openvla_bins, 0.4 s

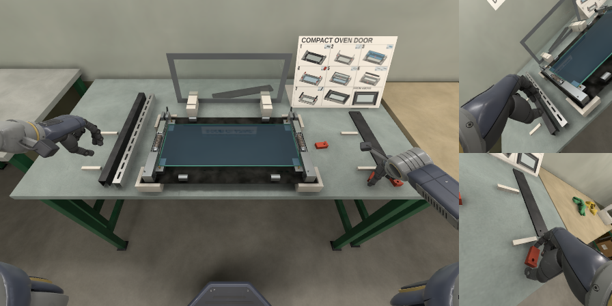R 515 86 725, 0 62 78, 71 -55 44, 33, tips 15 14 124, 15 80 125, 7 43 74, -10 40 66, -21 39 60. L -372 -17 556, 5 48 88, -25 85 -45, 17, tips 15 -31 125, 23 -63 125, 6 -63 126, -10 -40 66, -21 -40 59. Base. Head 0 51. Camera 1454, 0 -62 -78

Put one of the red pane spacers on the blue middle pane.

128 128 128 128 128 128 58 128 133 128 128 124 128 128 128 128 128 128 128 128 128 128 128 128 128 128 128 128 45 128 128 128 128 128 128 128 128 128 128 128 128 128 128 128 128 128 128 128 128
